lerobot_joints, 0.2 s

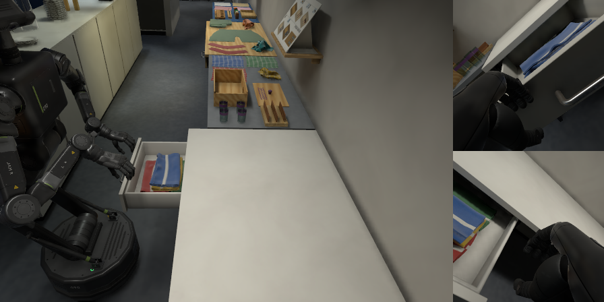R joints 21 42 -61 135 -6 -87 68, 342 -127 888, 18 0 -98, 98 2 18, 42, tips 15 18 124, 21 75 125, 4 76 125, -12 76 122, -27 78 109. L joints -19 54 -50 116 -56 -47 100, 252 229 741, 36 -4 -93, -93 9 -36, 41, tips 15 -18 124, 21 -75 125, 4 -73 125, -12 -75 121, -28 -78 110. Torso joints 361. Base. Camera 707 -1052 1731, 6 79 -61, 100 -4 4
{"right_j1.pos": 21.2, "right_j2.pos": 41.6, "right_j3.pos": -61.5, "right_j4.pos": 135.3, "right_j5.pos": -5.6, "right_j6.pos": -86.9, "right_j7.pos": 68.2, "right_grip.pos": 44, "right_thumb_x.pos": 14.9, "right_thumb_y.pos": 18.1, "right_thumb_z.pos": 124.3, "right_index_x.pos": 20.9, "right_index_y.pos": 75.0, "right_index_z.pos": 125.4, "right_middle_x.pos": 4.1, "right_middle_y.pos": 75.5, "right_middle_z.pos": 125.0, "right_ring_x.pos": -12.5, "right_ring_y.pos": 75.9, "right_ring_z.pos": 121.9, "right_little_x.pos": -27.4, "right_little_y.pos": 77.9, "right_little_z.pos": 109.1, "left_j1.pos": -19.2, "left_j2.pos": 54.4, "left_j3.pos": -50.3, "left_j4.pos": 116.5, "left_j5.pos": -55.8, "left_j6.pos": -46.7, "left_j7.pos": 100.3, "left_grip.pos": 43, "left_thumb_x.pos": 15.3, "left_thumb_y.pos": -18.3, "left_thumb_z.pos": 124.4, "left_index_x.pos": 20.9, "left_index_y.pos": -75.0, "left_index_z.pos": 125.1, "left_middle_x.pos": 4.4, "left_middle_y.pos": -73.4, "left_middle_z.pos": 124.9, "left_ring_x.pos": -12.3, "left_ring_y.pos": -75.3, "left_ring_z.pos": 121.3, "left_little_x.pos": -27.8, "left_little_y.pos": -77.9, "left_little_z.pos": 109.6, "t1.pos": 361.1, "forward.pos": 0.0, "left.pos": 0.0, "turn_left.pos": 0.0}

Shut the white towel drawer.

{"right_j1.pos": 21.4, "right_j2.pos": 41.6, "right_j3.pos": -61.4, "right_j4.pos": 135.2, "right_j5.pos": -5.4, "right_j6.pos": -87.0, "right_j7.pos": 68.1, "right_grip.pos": 44, "right_thumb_x.pos": 15.0, "right_thumb_y.pos": 17.7, "right_thumb_z.pos": 124.3, "right_index_x.pos": 20.9, "right_index_y.pos": 74.9, "right_index_z.pos": 125.4, "right_middle_x.pos": 4.1, "right_middle_y.pos": 75.6, "right_middle_z.pos": 124.9, "right_ring_x.pos": -12.4, "right_ring_y.pos": 75.9, "right_ring_z.pos": 121.9, "right_little_x.pos": -27.3, "right_little_y.pos": 77.9, "right_little_z.pos": 109.1, "left_j1.pos": -17.8, "left_j2.pos": 51.2, "left_j3.pos": -50.2, "left_j4.pos": 112.6, "left_j5.pos": -60.5, "left_j6.pos": -47.2, "left_j7.pos": 104.0, "left_grip.pos": 43, "left_thumb_x.pos": 15.2, "left_thumb_y.pos": -18.7, "left_thumb_z.pos": 124.3, "left_index_x.pos": 21.0, "left_index_y.pos": -75.7, "left_index_z.pos": 124.9, "left_middle_x.pos": 4.0, "left_middle_y.pos": -76.1, "left_middle_z.pos": 125.8, "left_ring_x.pos": -12.3, "left_ring_y.pos": -75.4, "left_ring_z.pos": 121.3, "left_little_x.pos": -27.9, "left_little_y.pos": -78.0, "left_little_z.pos": 109.5, "t1.pos": 360.3, "forward.pos": -0.1, "left.pos": -0.1, "turn_left.pos": 0.0}
